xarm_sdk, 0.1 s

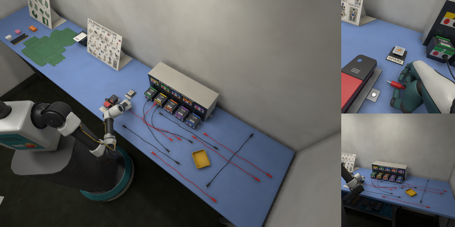R 341 -346 -4, 27 31 -91, 76 -65 0, 10, tips 17 29 106, 18 65 107, 6 43 74, -10 41 66, -21 39 60. Base. Camera -420 -709 1207, 49 0 -87, -5 -100 -3
arm.set_servo_cartesian([341.3, -345.8, -3.6, 179.9, -24.1, 49.4])
arm.set_gripper_position(93)
arm.move_thumb(17.5, 28.6, 106.3)
arm.move_index(17.5, 65.0, 107.3)
arm.move_middle(6.5, 43.2, 73.8)
arm.move_ring(-9.6, 40.6, 66.4)
arm.move_little(-21.1, 38.9, 59.7)
base.move(0.0, 0.0, 0.0)

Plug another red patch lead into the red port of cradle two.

arm.set_servo_cartesian([341.1, -345.9, -3.8, 179.9, -24.1, 49.4])
arm.set_gripper_position(33)
arm.move_thumb(17.5, 33.6, 106.3)
arm.move_index(17.5, 61.0, 107.3)
arm.move_middle(6.5, 43.2, 73.9)
arm.move_ring(-9.7, 40.6, 66.4)
arm.move_little(-20.8, 38.8, 59.7)
base.move(0.1, -0.1, 0.0)
